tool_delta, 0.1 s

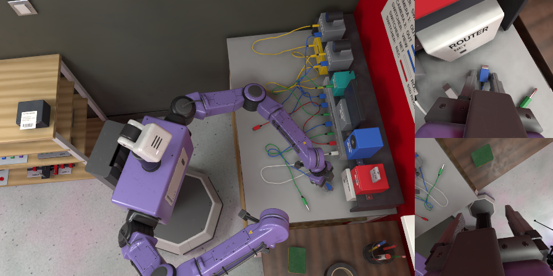R 112 1220 129, 0 100 0, -31 0 -95, 94. L 395 1509 356, 41 87 -29, -57 0 -82, 33. Base. Camera 1528, -6 93 36, 100 7 0

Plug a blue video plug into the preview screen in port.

L500500500500500500467 B500500500
